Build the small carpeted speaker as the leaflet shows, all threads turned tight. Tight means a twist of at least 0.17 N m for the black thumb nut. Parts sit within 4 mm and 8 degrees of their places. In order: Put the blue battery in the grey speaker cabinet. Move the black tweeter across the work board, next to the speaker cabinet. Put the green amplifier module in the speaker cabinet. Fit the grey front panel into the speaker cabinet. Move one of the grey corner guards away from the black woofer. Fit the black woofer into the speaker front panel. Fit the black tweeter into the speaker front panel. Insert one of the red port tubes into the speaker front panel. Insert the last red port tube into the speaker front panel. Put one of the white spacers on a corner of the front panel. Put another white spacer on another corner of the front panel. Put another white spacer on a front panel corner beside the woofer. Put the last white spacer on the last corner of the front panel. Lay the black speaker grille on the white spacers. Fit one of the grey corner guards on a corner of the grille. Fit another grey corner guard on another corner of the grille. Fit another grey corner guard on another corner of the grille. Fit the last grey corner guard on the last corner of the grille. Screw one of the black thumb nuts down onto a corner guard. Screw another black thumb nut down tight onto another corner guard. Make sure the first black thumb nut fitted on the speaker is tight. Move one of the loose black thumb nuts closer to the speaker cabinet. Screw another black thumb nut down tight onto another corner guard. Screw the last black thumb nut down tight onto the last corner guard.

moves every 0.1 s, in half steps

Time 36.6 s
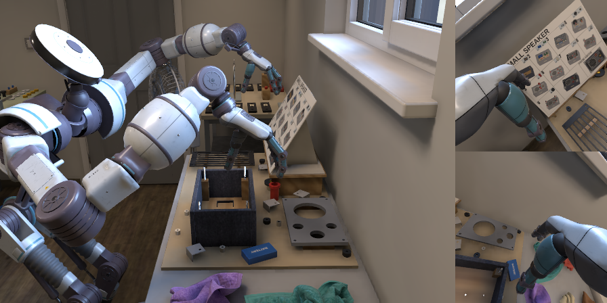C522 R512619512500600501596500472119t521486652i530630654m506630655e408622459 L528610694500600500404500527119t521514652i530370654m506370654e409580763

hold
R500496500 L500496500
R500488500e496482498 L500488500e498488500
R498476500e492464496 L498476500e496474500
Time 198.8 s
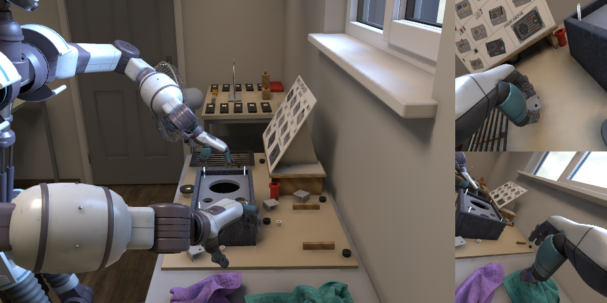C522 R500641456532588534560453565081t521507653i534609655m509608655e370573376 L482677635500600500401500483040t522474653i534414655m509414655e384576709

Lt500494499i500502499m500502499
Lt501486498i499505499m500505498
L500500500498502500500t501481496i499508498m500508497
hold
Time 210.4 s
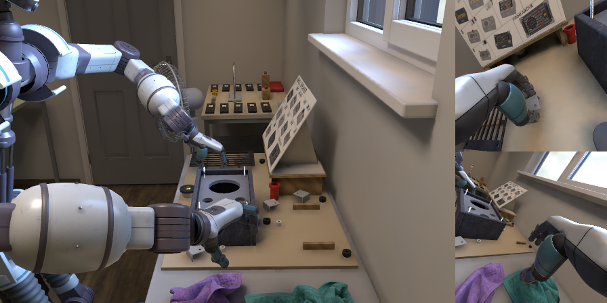C522 R500641456532588534560453565081t521507653i534609655m509608655e370573376 L478677635500600500405500468040t521475653i534414655m509413654e384577709

Lt501488498i500505499m500503499
L500494500t502481496i499508498m500506498
L500468498t502481495i499509497m500508497
L503436497t502481495i499511497m499510497
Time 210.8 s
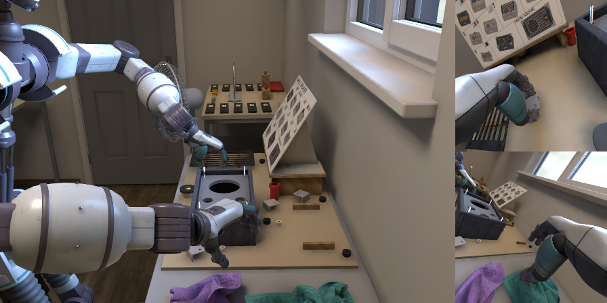C522 R500641456532588534560453565081t521507653i534609655m509608655e370573376 L478673635500600500405500469037t522471653i534414654m509413654e384576709

L514408485t501481496
L528398472e520472495
L546404450
L562418433
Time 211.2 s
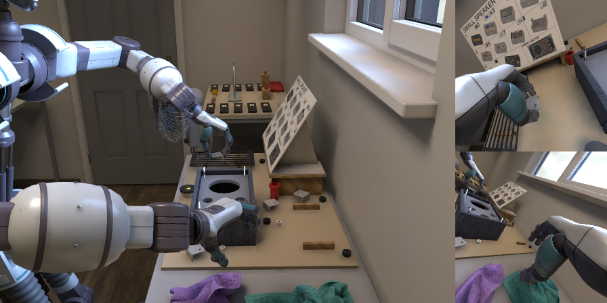C522 R500640456532588534560453565081t521507653i534609655m509608655e370573376 L485652628501600499405500469037t521472653i534415654m509414654e387571708

L571438421
L578450416
L579464413e606496438
L580472409e604496431
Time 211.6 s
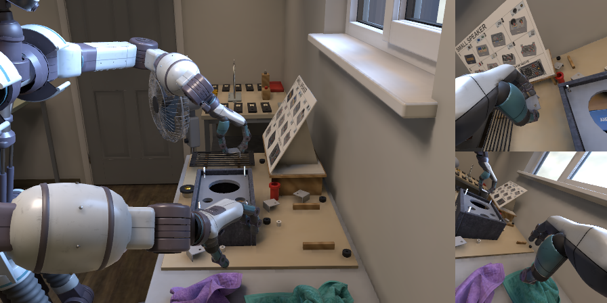C522 R500641456532588534560453565081t521507653i534609655m509608655e370573376 L501643610500600500405500469037t521472653i534415654m509414654e408570697

L581482407e599498424
L583490407500502498500e594504418
L583500407e589508415
L583508407e584512412
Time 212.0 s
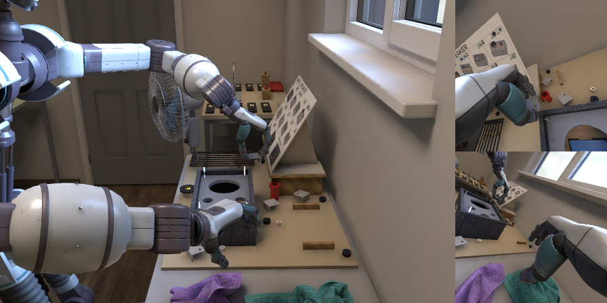C522 R500641456532589534560453565081t521507653i534609655m509608655e370573376 L519641590499600500405499469037t521472653i534415654m509414654e428571680

L582514409e577514408
L580526411e569518404
L577538412e563524402
L577548416e555530402
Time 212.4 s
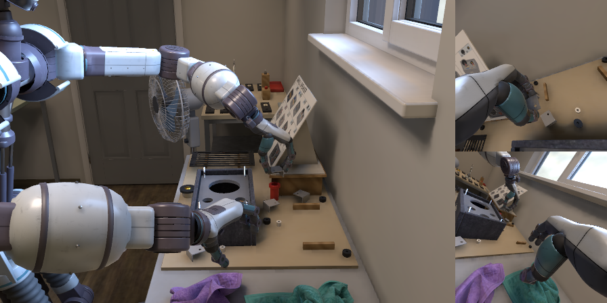C522 R500641456532588534560453565081t521507653i534609655m509608655e370573376 L536647571499600500405499469037t521472653i534415654m509414654e444574660

L571566423e546540404
L562578433e534544412
L543596453e520552429
L526602471e508554451
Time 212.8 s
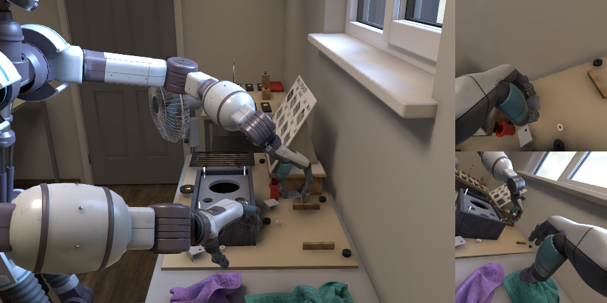C522 R500641456532588534560453565081t521507653i534609655m509608655e370573376 L548664558499600500405499469037t521472653i534415654m509414654e452583640

L511590490e501546471
L502568500
L501534504
L498518501
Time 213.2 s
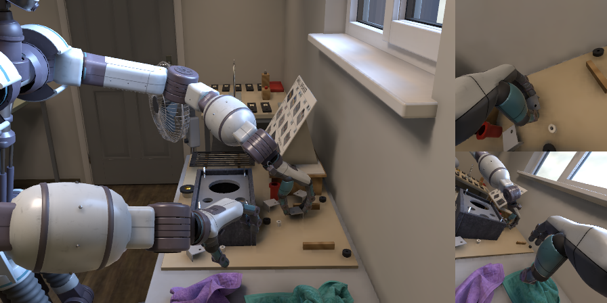C522 R500641456532588534560453565081t521507653i534609655m509608655e370573376 L549676558500600500405500469037t521472653i534415654m509414654e452590636

hold
L500502502500502500500
hold
hold
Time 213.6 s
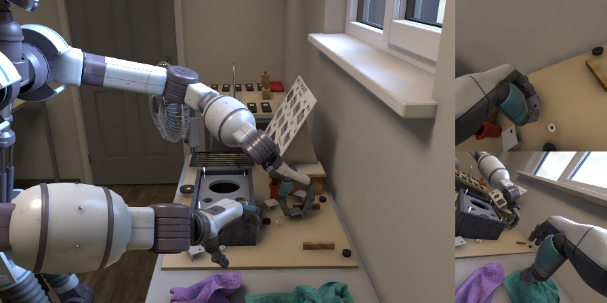C522 R500641456532588534560453565081t521507653i534609655m509608655e370573376 L548676558500600500405500470037t521472653i534415654m509414654e452591636

L500504500
L500508500
hold
hold
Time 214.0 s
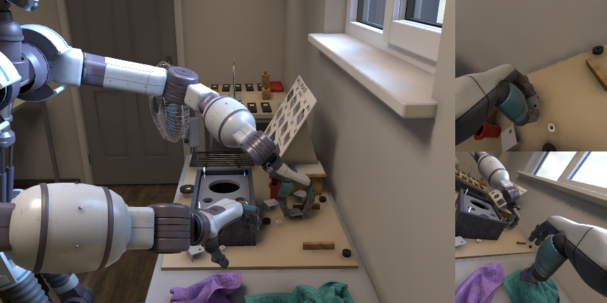C522 R500641456532588534560453565081t521507653i534609655m509608655e370573376 L548677558500600500405500470037t521472653i534415654m509414654e452591636

Lt502485497i499508498m500506498
Lt501495499i500503499m500502499
Lt500501500i500499500m500499500
hold
Lt500501500i500499500m500499500
Li500499500m500499500
Lt500503500i500497500m500497500
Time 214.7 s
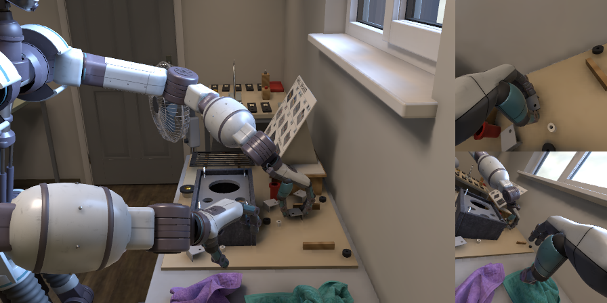C522 R500641456532588534560453565081t521507653i534609655m509608655e370573376 L548677558500600500405500470042t521474653i534413654m509411654e452591636

Lt500507500i500492500m500493500
Lt500506500
Lt500503500
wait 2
L500498500i499500500
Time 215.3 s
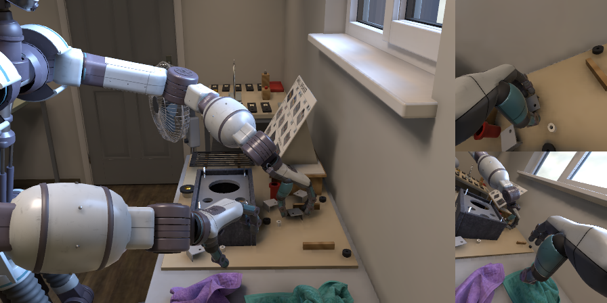C522 R500641456532588534560453565081t521507653i534609655m509608655e370573376 L548677558500600500405500470055t521480653i534405654m509405654e452591636

L500484500
L500466500
L500454500
L500456500e502474507
